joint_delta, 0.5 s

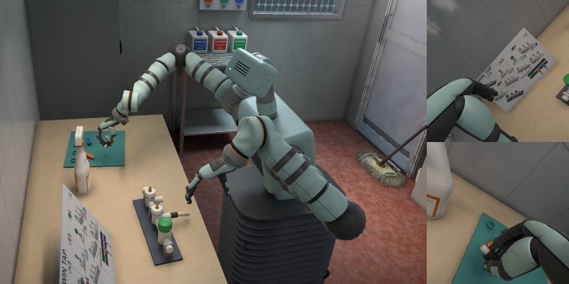R joints 124 80 -120 105 85 -56 101, 610 -317 96, -2 11 -99, 92 -39 -6, 13, tips 13 27 104, 20 53 105, 5 52 105. L joints -9 101 70 120 137 -113 76, 406 364 330, -1 0 -100, -100 0 1, 81, tips 13 10 103, 18 -89 104, 3 -90 105. Torso joints 128. Base. Camera 677 1163 973, -28 -82 -50, -96 27 8

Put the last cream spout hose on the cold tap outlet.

R583437502537766340661487t502517494i499492497m500491496 B500500500
